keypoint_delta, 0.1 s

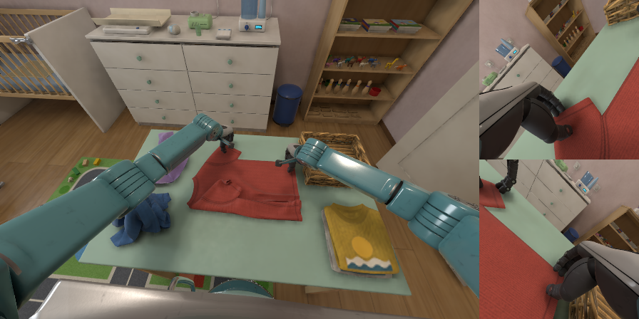R 193 579 423, 0 100 0, 9 0 100, 28, tips 15 25 124, 21 68 125, 4 68 125. L -54 579 519, 0 100 1, -35 1 -94, 30, tips 15 -24 124, 21 -69 126, 4 -69 125. Base. Camera 1375, 0 79 61, 100 0 0

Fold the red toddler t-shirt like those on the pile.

R500501500501500504500500495t501503500i500497500m500497500 L500501500501500504498500496t500497500i500503500m500503500
